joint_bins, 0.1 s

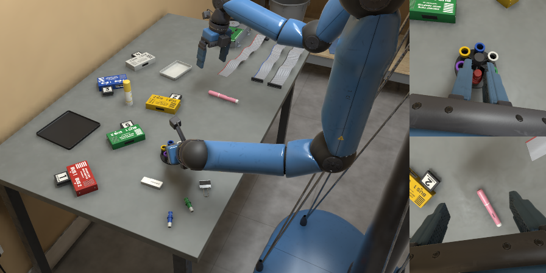R joints 1 22 83 4 -96 -158, 601 -208 134, 15 6 -99, -37 -92 -11, 94. L joints 15 -7 89 52 -57 105, 510 179 51, 62 -51 -59, -64 -77 -1, 21. Torso joints 686. Base. Camera -8 948 873, 37 -67 -64, -87 -49 1

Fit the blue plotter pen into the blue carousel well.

128 128 128 128 128 128 255 128 128 128 128 128 128 69 128 128 128 128
